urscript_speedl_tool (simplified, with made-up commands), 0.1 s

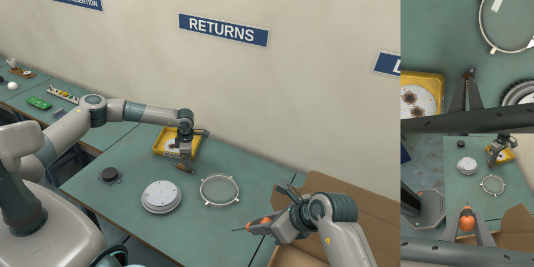R 151 696 461, -39 82 42, 74 0 68, 32. L -68 943 925, 0 100 0, 1 0 -100, 8. Base. Camera 968, -1 63 78, 100 1 0

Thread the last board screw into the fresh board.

right: speedl(in_tool([0.000, 0.000, 0.000, 0.00, 0.00, 0.00]), a=5)
right: rq_move(255)
left: speedl(in_tool([-0.001, -0.008, -0.129, 0.00, 0.00, 0.00]), a=5)
left: rq_move(255)
set_base([0.000, 0.000, 0.00])
